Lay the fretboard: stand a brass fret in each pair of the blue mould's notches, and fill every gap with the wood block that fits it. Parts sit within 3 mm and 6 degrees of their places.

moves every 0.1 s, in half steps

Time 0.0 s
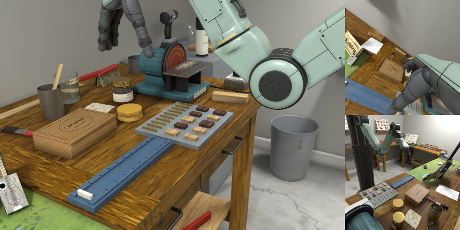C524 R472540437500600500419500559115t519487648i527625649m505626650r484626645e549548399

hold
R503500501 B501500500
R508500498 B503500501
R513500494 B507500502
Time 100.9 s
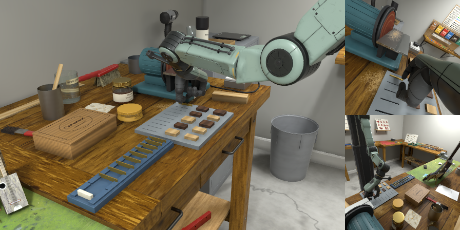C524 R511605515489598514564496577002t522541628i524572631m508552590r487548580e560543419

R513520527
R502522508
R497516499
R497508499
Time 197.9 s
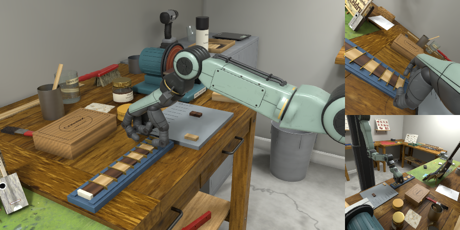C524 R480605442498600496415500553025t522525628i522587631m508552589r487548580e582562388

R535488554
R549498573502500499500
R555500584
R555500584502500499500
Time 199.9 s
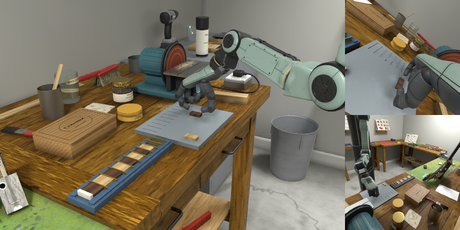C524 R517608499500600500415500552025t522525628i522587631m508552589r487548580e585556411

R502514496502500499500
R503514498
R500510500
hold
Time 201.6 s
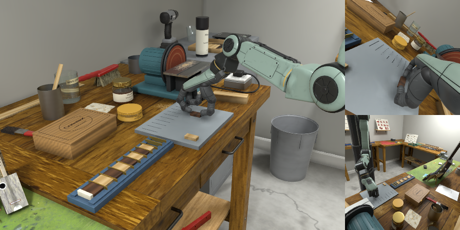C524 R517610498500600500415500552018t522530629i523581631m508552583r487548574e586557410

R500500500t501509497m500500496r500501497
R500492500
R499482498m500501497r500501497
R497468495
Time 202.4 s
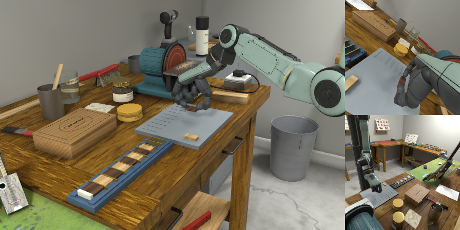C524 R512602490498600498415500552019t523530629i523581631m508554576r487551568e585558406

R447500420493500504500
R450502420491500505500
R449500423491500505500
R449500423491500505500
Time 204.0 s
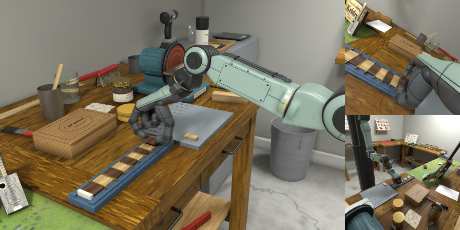C524 R483605446492599487415500553019t523530629i523581631m508554576r487551568e583562389

hold
hold
R501500502496498500500
R504500502494498501500
R502504503
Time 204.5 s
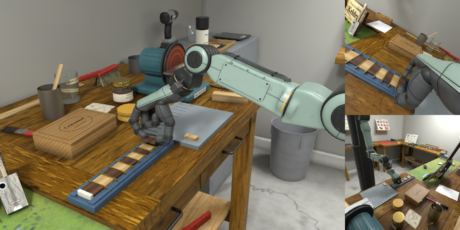C524 R483605446492598485415501552019t523530629i523581631m508554576r487551568e583562390

R500506500
R501504502
R505502504
R502504503505500493500
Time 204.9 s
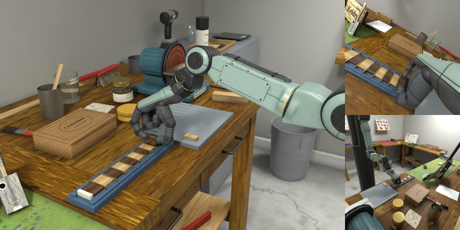C524 R483606446491598484415501552019t523530629i523581631m508554576r487551568e583562390

R497504499510498485500
R496506498512498481500
R496508498512500481500
R495504499507500489500
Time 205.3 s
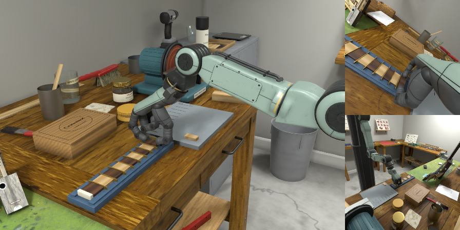C524 R483608446504600493415507552019t523530629i523581631m508554576r487551568e579561391

R496502500
R500504500504500507500
R502506499507500512500
R503506498505500509500
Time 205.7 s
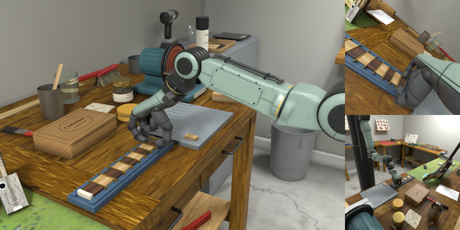C524 R483609447501600496414503552019t523530629i523581631m508554576r487551568e581562389

hold
hold
Rt499507497i501493497
Rt500502499i501497499
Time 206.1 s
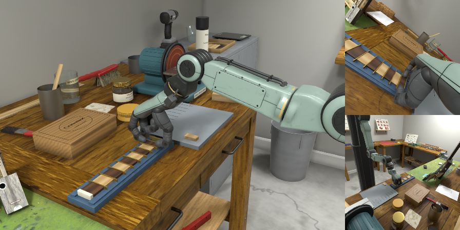C524 R483609447500600497414501552019t523530629i523581631m508554576r487551568e582562389

Rt500499500i500501500
hold
Rt500498500
Rt500498500i499502500
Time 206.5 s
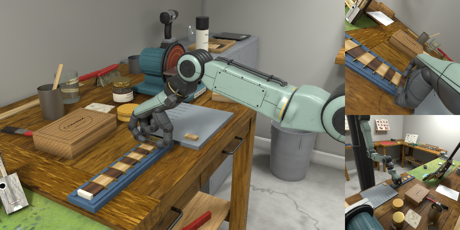C524 R483609446500600497414501552021t523528629i523582631m508554576r487551568e582562389

Rt500497500i499504500
Rt500497500i499505500m500499503r500499503
Rm500498508r500499506
Rt500500499m500498509r500499506
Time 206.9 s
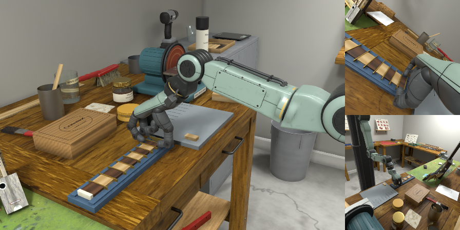C524 R483609446500600497414501552026t523525629i522587631m508552582r487550572e582562389

Rm500500507r500499506
R500498500m500501505r500498505
Ri500500499m500500504r500499504
R500496500r500499503
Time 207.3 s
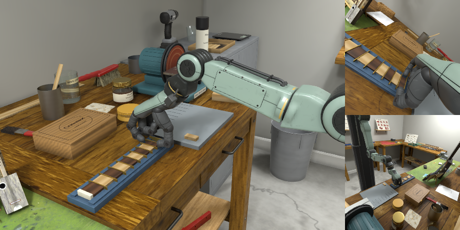C524 R483609446500600497414501552025t523526628i522587630m508552589r487549578e582562389

R500492500t499500500
R500486500
R503480501
R515478505
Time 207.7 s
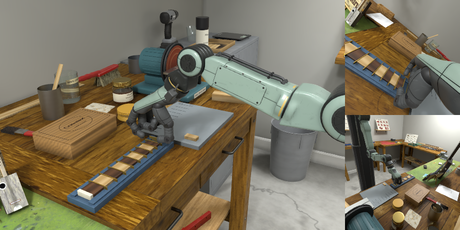C524 R483606447500600497414501552025t522526628i522587630m508552589r487548580e582562389

R533482513
R554488522502500499500
R570496529
R578500531502500499500
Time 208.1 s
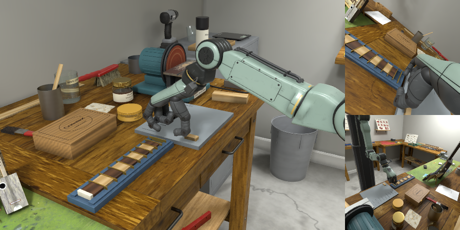C524 R496603452500600498414501552025t522526628i522587630m508552589r487548580e588563387

R578500531
R569504527502500499500
R557510523
R533514513
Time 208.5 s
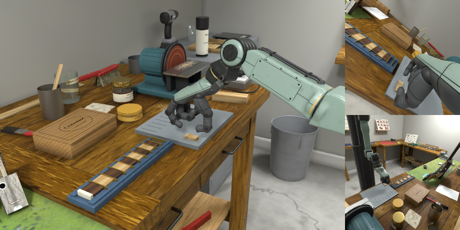C524 R511605458500600499414500552025t522526628i522587630m508552589r487548580e595565384

R513520506502502499500
R504516502
R500508500
R499504498
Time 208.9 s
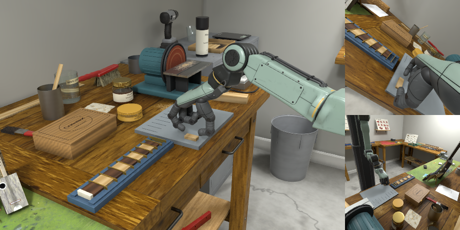C524 R511607458500600500415500552025t522526628i522587630m508552589r487548580e596565383

hold
R500500500
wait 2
R498508501499498498500
R498516501
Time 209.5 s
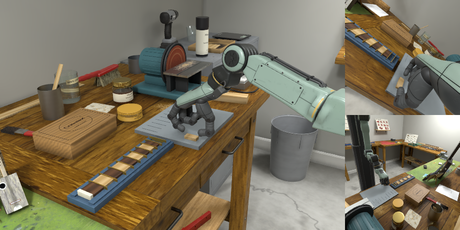C524 R511608458501600500415501552025t522526628i522587630m508552589r487548580e596565383

R498514501
R500508500
R500504500
hold
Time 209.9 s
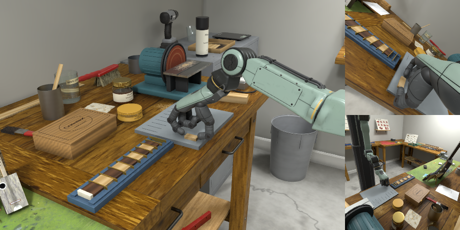C524 R511611458501600500414501552025t522526628i522587630m508552589r487548580e596565383

hold
Rt500502500i500499500
Rt500505500i500495500
Rt500508500i501492500
Rt500509500i501490500
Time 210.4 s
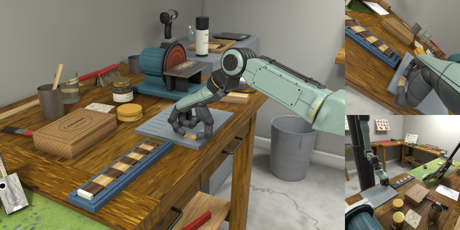C524 R511611458501600500414501552018t522530629i523582630m508552589r487548580e596565383

Rt501500500i500499500r500500499
Rt501503498i501497498m500500497r500500497
Rt501507497i501493496m500500496r500500496
Rm500500496r500500496
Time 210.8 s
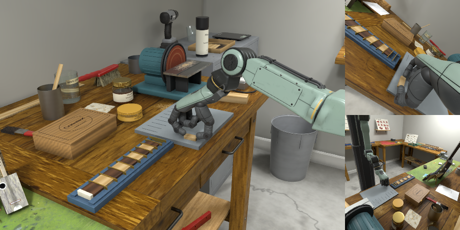C524 R511611458501600500414501552018t522530629i523582630m508552587r487548577e596565383

Rt500510497i501491497m500500496r500500496
Rm500500496r500500497
Rm500500496r500500497
Rm500500496r500501497
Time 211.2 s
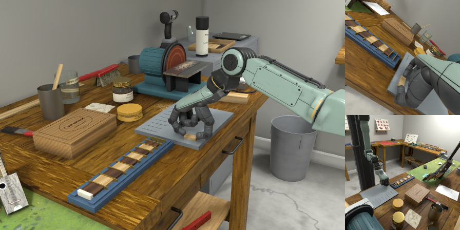C524 R511610458501600500414501552018t522530629i523582630m508552581r487548573e596565383

R500500500
R500492500m500500497r500501497
R500480500
R495468499499500503500m500501498r500501498
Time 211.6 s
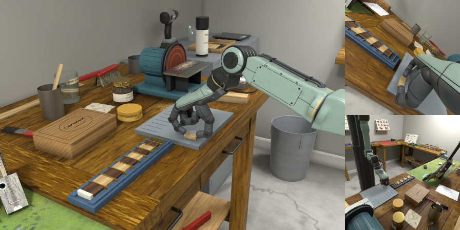C524 R511609458501600500414501552018t522530629i523582630m508552578r487549569e596565383

R485460497496500505500
R462470490491500505500t501510497m500502499r499502499
R442486483489500504500
R431496480487500505500
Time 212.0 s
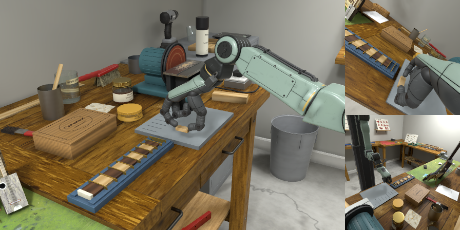C524 R503602456497600494414501552019t522530629i523582631m508554576r486551567e591564387

R431500480488500507500
R436500481491500508500
R444502483492500507500
R462510490
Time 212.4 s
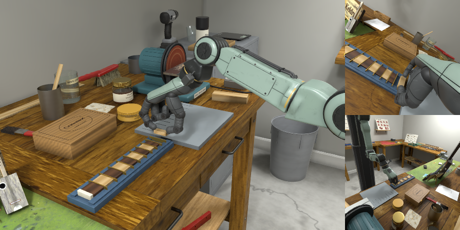C524 R490602452493599487414501552019t522531629i523582631m508554576r486552567e584562391

R480514493
R494512497
R500508500
hold
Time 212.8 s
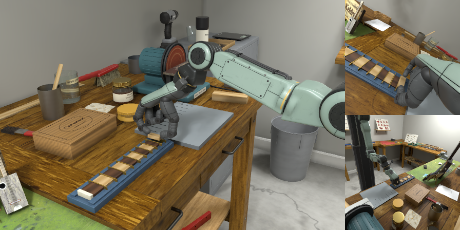C524 R486605450492599486414501552019t522531629i523582631m508554576r486552567e583562392

hold
hold
hold
hold
R500502500497504502500
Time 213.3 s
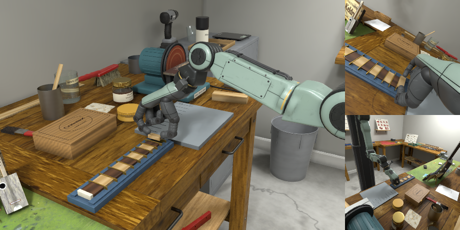C524 R486605450492599486415501552019t522531629i523582631m508554576r486552567e583562391

R501506502495506503500
R501508502497504502500
R501508502
R502504503
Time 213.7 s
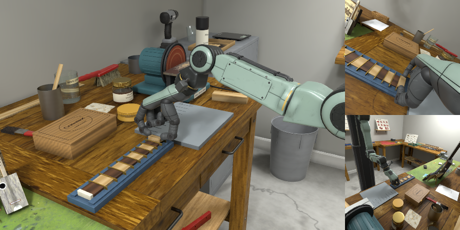C524 R486607451490598484416501554019t522531629i523582631m508554576r486552567e584562391

R503502505
R502502503505500493500
R499504498512500484500
R496506498514500480500
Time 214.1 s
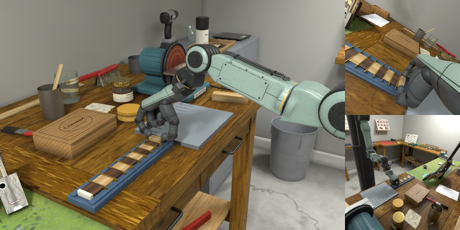C524 R487608451498599489416504554019t522531629i523582631m508554576r486552567e582561392

R494508497512498481500
R493504500507498489500
R496502500503500498500
R499504498504500507500
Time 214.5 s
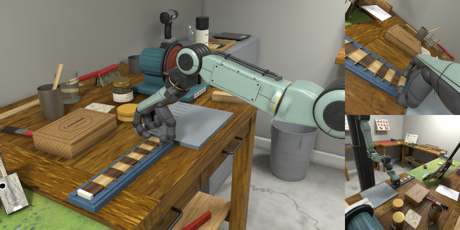C524 R486609451504600494416506554019t522530630i523581630m508554576r486552567e580561392

R501506497507500512500
R502506499505500509500
hold
hold
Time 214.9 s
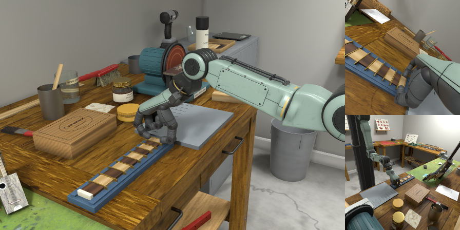C524 R486609451499600497416500554019t522530629i523582631m508554576r486552567e583562389

Rt501508497i501494498
Rt500503499i500498499
Rt500499500i500501500
hold
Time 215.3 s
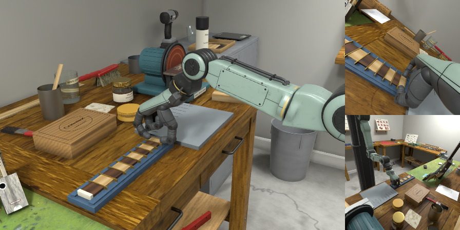C524 R486609451499600497416501554019t522530629i523582630m508554576r486552567e583562389

Rt500498500i500501500
Rt500498500i500502500
Rt500496500i499504500
Rm500500501r500500501
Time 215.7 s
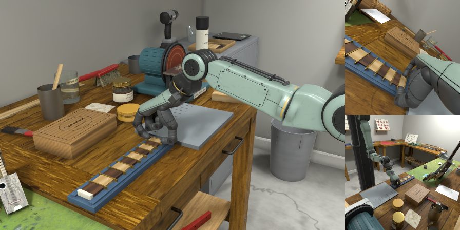C524 R486610451499600497416501554024t522527629i522585631m508554576r486552567e583562389

Rm500499506r500498505
Ri500501500m500498509r500499506
Rm500499506r500499506
R500498500m500500503r501499504
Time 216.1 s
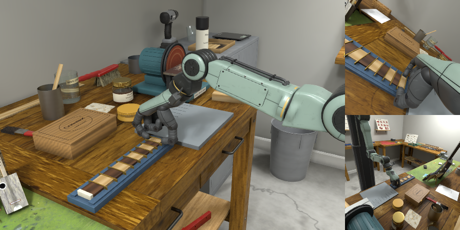C524 R486610451499600497416501554025t522526629i522587631m508553584r486550574e583562389

Rm500500501
R500496500m500500503r500499502
R500492500m500500504r500499503
R500486500
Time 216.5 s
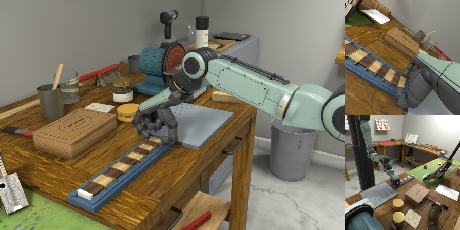C524 R486608451499600497416501554025t522526629i522587631m508553588r487548578e583562389

R500478500t500499500i500501500r500500502
R502462499t499495503i499505503m500500501
R503450498t496492509i498508508r500500501
R507446496t496493509i498507509
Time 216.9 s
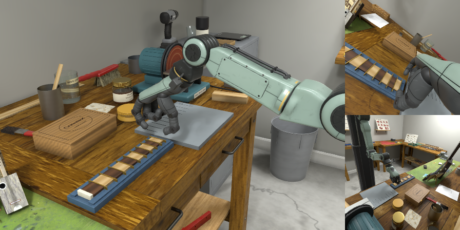C524 R486601451499600497416500554033t520521633i521592635m508553589r487548579e582562390

R514446492t499496505
R520450486
R525452483t501499501
R527454482
